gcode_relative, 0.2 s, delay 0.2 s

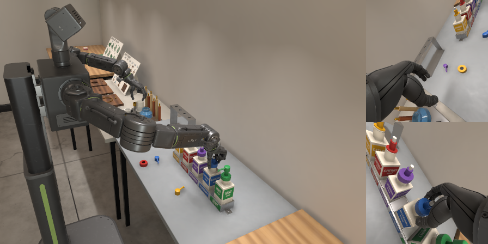R 538 -407 153, -2 -2 -100, 91 41 -2, 45, tips 13 10 105, 20 68 105, 5 68 105, -8 33 55, -18 32 49. L 453 268 203, 0 0 -100, -87 50 0, 45, tips 12 -11 104, 20 -68 105, 5 -68 106, -8 -34 55, -18 -33 50. Base. Camera -46 -1177 829, 43 78 -45, 88 -47 4

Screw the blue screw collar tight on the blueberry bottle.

T1 G91 G1 X0.4 Y0.9 Z-0.2 A0.4 B-0.2 C20.8 S44.5
T2 G91 G1 X0.0 Y0.0 Z0.0 A0.0 B0.0 C0.0 S45.0
